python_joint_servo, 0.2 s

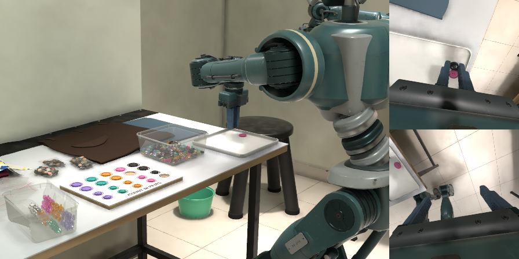R joints 108 73 -92 124 -77 100 -125, 352 -298 221, 0 0 -100, -5 -100 0, 110. L joints 78 1 -90 65 79 -85 72, 497 -52 41, 0 -1 -100, 13 -99 1, 19. Torso joints 306. Base. Camera -876 1332 602, 72 -63 -29, -66 -75 1
right.servo_j([1.881, 1.271, -1.598, 2.162, -1.341, 1.739, -2.184])
right.gripper.move(0.110)
left.servo_j([1.368, 0.012, -1.571, 1.142, 1.387, -1.479, 1.265])
left.gripper.move(0.019)
torso.move(0.306)
base.move(0.000, 0.000, 0.000)

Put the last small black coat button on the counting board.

left.servo_j([1.391, 0.162, -1.567, 1.407, 1.403, -1.513, 1.377])
left.gripper.move(0.014)
